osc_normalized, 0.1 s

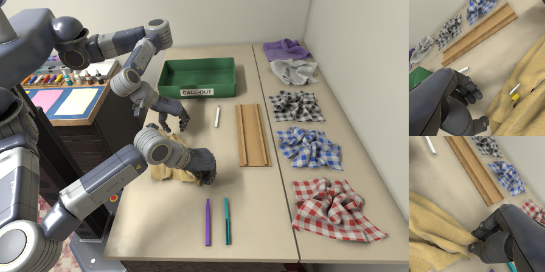R 532 -179 33, 0 0 -100, 85 52 0, 0, tips 15 41 125, 22 52 126, 5 47 126, -13 47 122, -28 49 110. L 434 13 49, -1 5 -100, -97 -23 0, 30, tips 15 -24 124, 21 -69 125, 4 -69 125, -12 -70 122, -28 -72 109. Base. Camera 602 -637 641, -7 71 -70, 100 4 -7

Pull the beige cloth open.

[0.001, -0.002, -0.001, 0.000, 0.000, 0.000, 1.00, 0.000, 0.000, 0.000, 0.000, 0.000, 0.000, 0.000, 0.000, 0.000, 0.000, 0.000, 0.000, 0.000, 0.000, 0.000, -0.002, -0.006, -0.022, 0.000, 0.000, 0.000, 0.38, 0.000, 0.000, 0.000, 0.000, 0.000, 0.000, 0.000, 0.000, 0.000, 0.000, 0.000, 0.000, 0.000, 0.000, 0.000, 0.000, 0.000, 0.000]
